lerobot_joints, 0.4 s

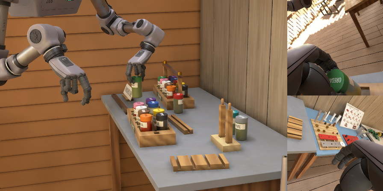R joints -12 12 135 8 -85 9, 385 -300 269, 0 0 -100, 100 0 0, 63, tips 14 8 124, 24 85 125, 5 85 126, -11 40 66, -27 38 59. L joints -25 48 130 79 -88 -81, 231 300 203, 0 0 -100, 34 94 0, 40, tips 15 -17 124, 23 -73 125, 5 -72 125, -12 -43 56, -28 -40 50. Torso joints 654. Base. Camera 1232 -1272 588, -51 83 -24, 86 52 -3
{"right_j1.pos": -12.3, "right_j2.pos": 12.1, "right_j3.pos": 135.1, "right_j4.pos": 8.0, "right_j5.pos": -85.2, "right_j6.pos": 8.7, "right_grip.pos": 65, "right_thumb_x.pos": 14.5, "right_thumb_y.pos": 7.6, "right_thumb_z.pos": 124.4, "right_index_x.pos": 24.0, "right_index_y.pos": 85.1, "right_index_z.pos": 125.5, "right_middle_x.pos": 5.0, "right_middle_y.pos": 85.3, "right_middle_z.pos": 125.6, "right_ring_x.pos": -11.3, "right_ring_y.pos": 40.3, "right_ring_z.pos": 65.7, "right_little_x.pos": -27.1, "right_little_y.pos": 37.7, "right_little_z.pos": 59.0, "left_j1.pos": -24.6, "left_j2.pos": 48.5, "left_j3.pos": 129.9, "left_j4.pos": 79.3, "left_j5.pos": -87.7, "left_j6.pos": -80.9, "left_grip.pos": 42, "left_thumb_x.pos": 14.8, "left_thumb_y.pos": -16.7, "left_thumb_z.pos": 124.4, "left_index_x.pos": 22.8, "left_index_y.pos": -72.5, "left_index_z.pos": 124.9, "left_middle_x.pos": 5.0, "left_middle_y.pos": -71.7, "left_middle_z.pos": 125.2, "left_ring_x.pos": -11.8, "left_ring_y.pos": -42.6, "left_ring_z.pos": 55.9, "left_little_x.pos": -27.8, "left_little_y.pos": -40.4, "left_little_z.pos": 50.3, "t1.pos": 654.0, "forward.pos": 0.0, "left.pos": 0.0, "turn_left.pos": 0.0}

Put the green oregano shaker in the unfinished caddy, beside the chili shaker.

{"right_j1.pos": -12.4, "right_j2.pos": 12.4, "right_j3.pos": 135.1, "right_j4.pos": 8.2, "right_j5.pos": -85.1, "right_j6.pos": 8.9, "right_grip.pos": 66, "right_thumb_x.pos": 14.6, "right_thumb_y.pos": 7.7, "right_thumb_z.pos": 124.4, "right_index_x.pos": 24.1, "right_index_y.pos": 85.2, "right_index_z.pos": 125.5, "right_middle_x.pos": 5.0, "right_middle_y.pos": 85.4, "right_middle_z.pos": 125.6, "right_ring_x.pos": -11.5, "right_ring_y.pos": 40.5, "right_ring_z.pos": 65.6, "right_little_x.pos": -27.3, "right_little_y.pos": 38.1, "right_little_z.pos": 58.8, "left_j1.pos": -23.6, "left_j2.pos": 45.0, "left_j3.pos": 128.3, "left_j4.pos": 77.4, "left_j5.pos": -90.8, "left_j6.pos": -82.3, "left_grip.pos": 27, "left_thumb_x.pos": 16.8, "left_thumb_y.pos": -40.6, "left_thumb_z.pos": 119.4, "left_index_x.pos": 21.8, "left_index_y.pos": -60.1, "left_index_z.pos": 122.2, "left_middle_x.pos": 5.0, "left_middle_y.pos": -59.3, "left_middle_z.pos": 121.3, "left_ring_x.pos": -11.6, "left_ring_y.pos": -42.7, "left_ring_z.pos": 55.8, "left_little_x.pos": -27.4, "left_little_y.pos": -39.6, "left_little_z.pos": 50.9, "t1.pos": 653.9, "forward.pos": 0.2, "left.pos": 0.0, "turn_left.pos": 0.0}
